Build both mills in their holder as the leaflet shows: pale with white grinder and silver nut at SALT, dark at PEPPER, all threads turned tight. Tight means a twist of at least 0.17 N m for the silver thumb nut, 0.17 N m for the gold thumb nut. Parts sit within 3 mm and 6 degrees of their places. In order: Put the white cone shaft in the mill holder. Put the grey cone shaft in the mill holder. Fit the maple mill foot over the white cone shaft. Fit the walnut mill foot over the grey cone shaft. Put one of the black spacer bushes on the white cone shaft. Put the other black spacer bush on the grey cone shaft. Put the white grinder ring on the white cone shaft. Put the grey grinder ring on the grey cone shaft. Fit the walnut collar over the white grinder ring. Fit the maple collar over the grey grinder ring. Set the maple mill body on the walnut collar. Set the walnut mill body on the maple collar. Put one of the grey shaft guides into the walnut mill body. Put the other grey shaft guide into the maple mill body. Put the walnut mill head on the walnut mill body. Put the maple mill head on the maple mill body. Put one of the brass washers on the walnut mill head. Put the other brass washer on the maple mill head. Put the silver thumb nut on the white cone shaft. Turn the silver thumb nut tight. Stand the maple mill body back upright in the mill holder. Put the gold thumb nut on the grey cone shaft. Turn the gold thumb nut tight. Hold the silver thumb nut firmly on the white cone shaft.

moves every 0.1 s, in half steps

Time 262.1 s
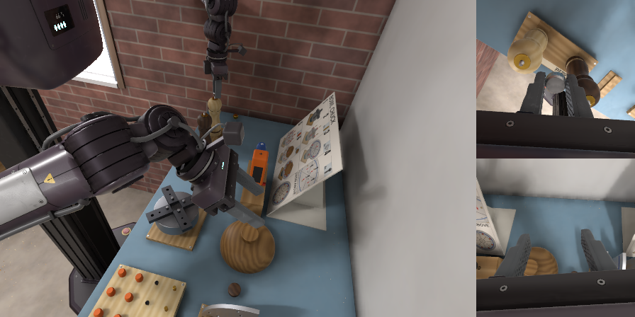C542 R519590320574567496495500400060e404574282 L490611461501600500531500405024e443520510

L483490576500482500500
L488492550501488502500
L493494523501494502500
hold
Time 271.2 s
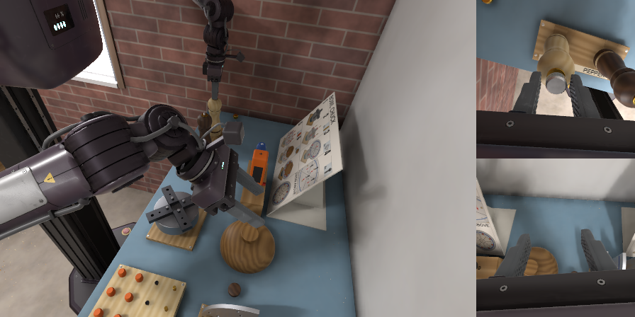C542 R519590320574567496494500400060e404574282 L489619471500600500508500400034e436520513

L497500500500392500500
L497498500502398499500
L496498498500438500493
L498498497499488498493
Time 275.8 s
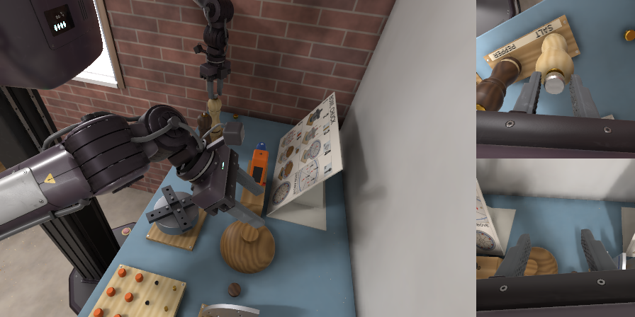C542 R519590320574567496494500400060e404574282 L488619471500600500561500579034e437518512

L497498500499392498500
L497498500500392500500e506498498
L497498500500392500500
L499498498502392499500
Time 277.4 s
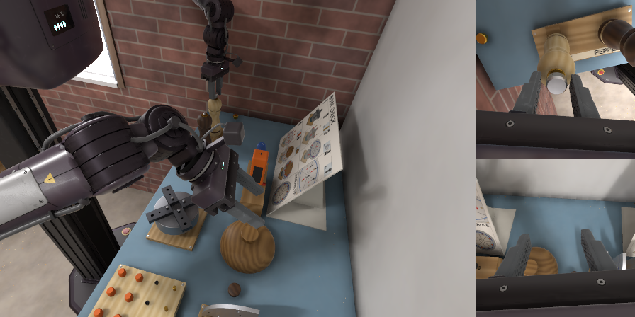C542 R519590320574567496494500400060e404574282 L488620471500600500457500410034e436520513

L499498498500392497500
L497498500502392499493
L497498500500392500500e506498498
L499498498499398498500
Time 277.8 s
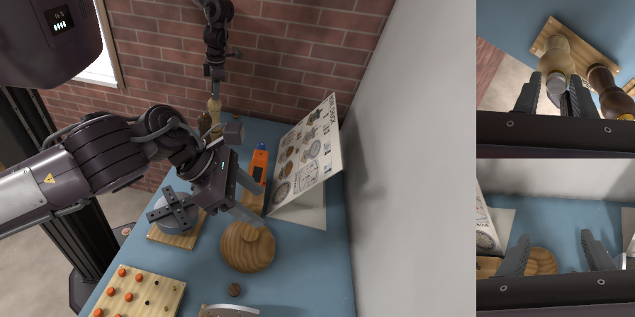C542 R519590320574567496494500400060e404574282 L488620471500600501538501408034e436520513

L499498498499438498500
L496500498500488500493
L496500498500544500500
L497500500500588500493
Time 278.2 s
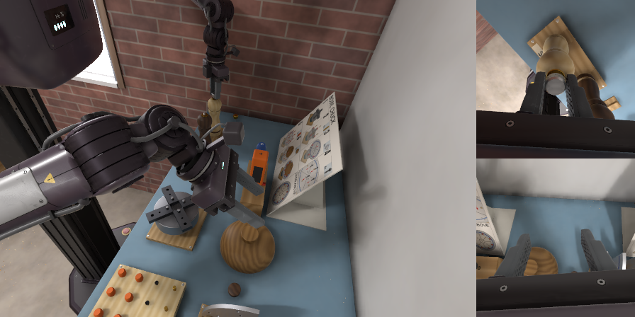C542 R519590320574567496494500400060e404574282 L489619471500600501549500413025e436520513

L497500500500606500500
L497500500501608502500
L497500500501608502500e510494497
L497500500501608502500
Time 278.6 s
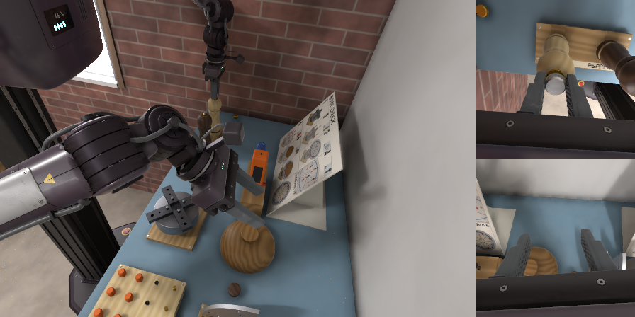C542 R519590320574567496494500400060e404574282 L489619471500600500470500405024e436520513

L497500500500610500500
L496500501500610500500
L496500501500608500500
L498500501501608502500
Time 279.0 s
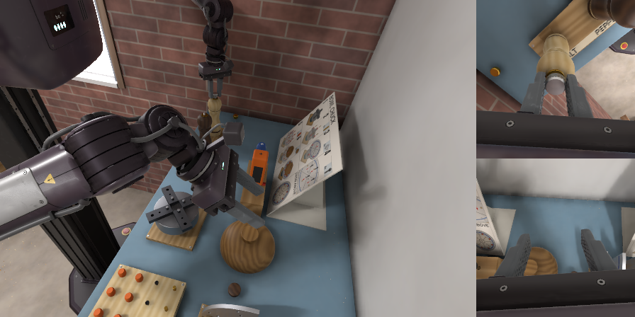C542 R519590320574567496494500400060e404574282 L488619471501600500409500459024e436520513

L498500501501608502500e510492497
L497500500500608500500
L497500500500608500500
L497500500500608500500
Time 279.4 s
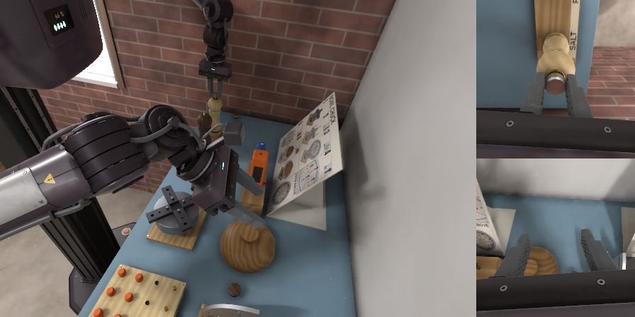C542 R519590320574567496494500400060e404574282 L488620471500600500409500540024e436519513

L497500500500608500500
L499500498501608502500
L499500498501608502500e512492496
L498500501500608500500
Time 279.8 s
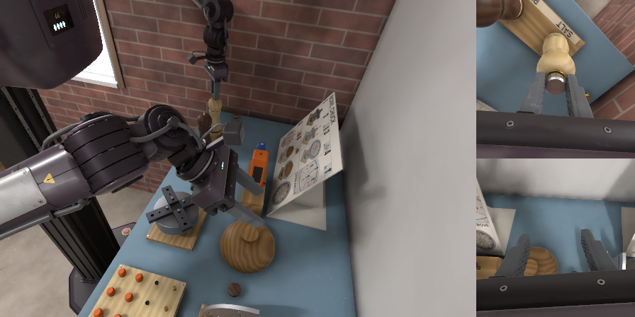C542 R519590320574567496494500400060e404574282 L488620471500600500469500595024e437518513

L498500501500608500500
L497500500502608499500
L497500500502610499500
L498500501500608500500
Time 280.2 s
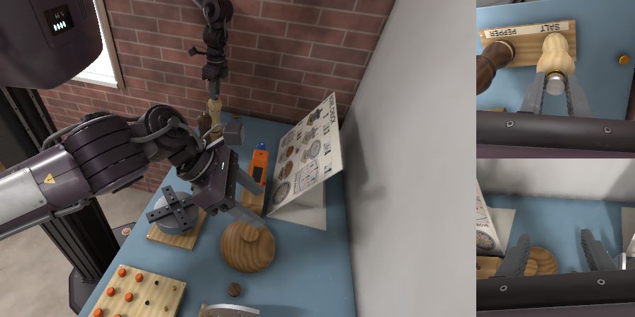C542 R519590320574567496494500400060e404574282 L488620471500600500550500587024e437518513

L498500501501608502500e512492496
L499500498503608500500
L499500498500608500500
L499500498500608500510
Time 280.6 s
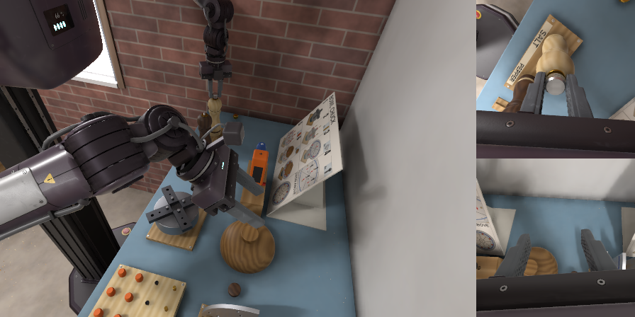C542 R519590320574567496494500400060e404574282 L488620471500600500598500521024e438517512

L497500500500608500500
L497500500500602500500e508492497
L497500500500562500500
L497500500501520502500
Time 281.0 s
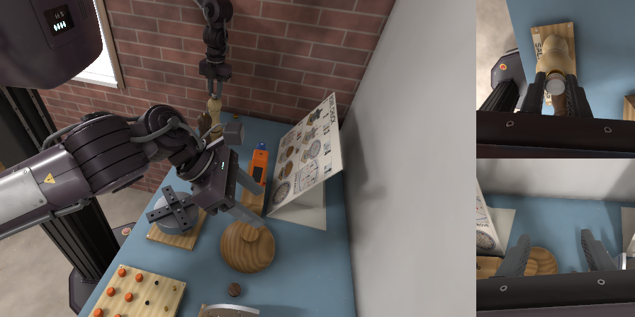C542 R519590320574567496494500400060e404574282 L488620471500600500589500455024e438516512

hold
L497500500
hold
hold
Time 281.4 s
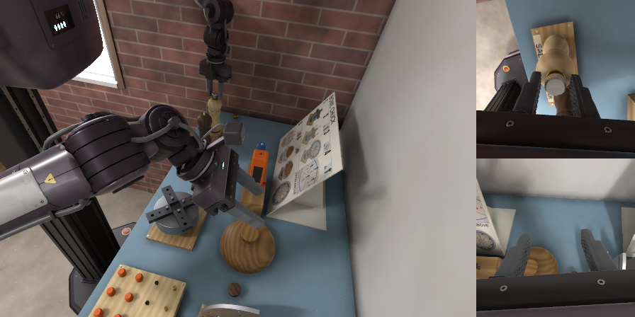C542 R519590320574567496494500400060e404574282 L489620471500600501589501454034e438516512

L497498500499454498500
L499498498499408498500
L499498498500392500500
L499498498500392500500
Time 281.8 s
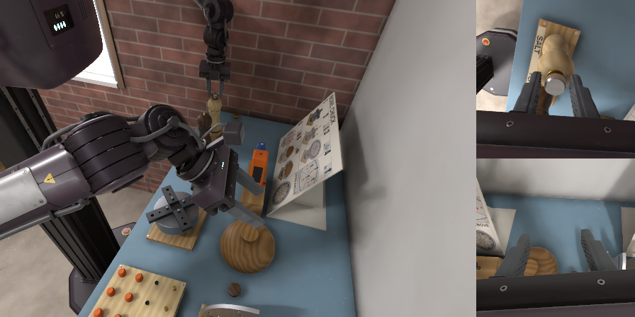C542 R519590320574567496494500400060e404574282 L489620471500600500600500508034e438517512

L498498497500392500500
L497498500502392499500e503498498
L497500500502392499500
L498498497499392498500
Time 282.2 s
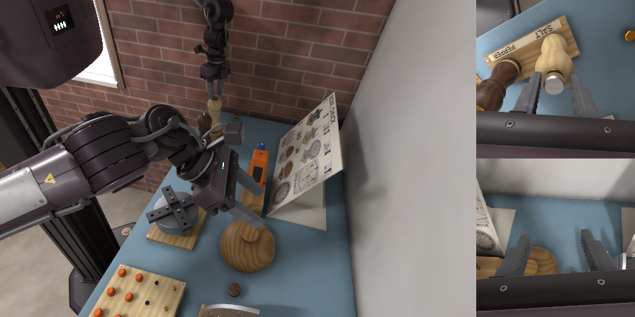C542 R519590320574567496494500400060e404574282 L489620471500600500561500579034e438517512

L496498498499392498500
L497498500500392500500
L497500500500392500500
L499500498502392499500e506498498
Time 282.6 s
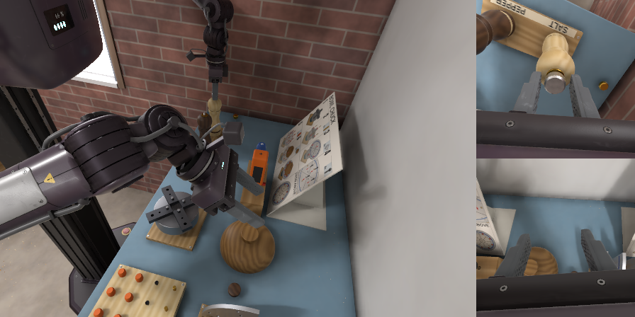C542 R519590320574567496494500400060e404574282 L488620471500600500482500598034e437519513

L499498498502392499500
L499496498500390500500
L497498500500392500500
L497500500500392500500
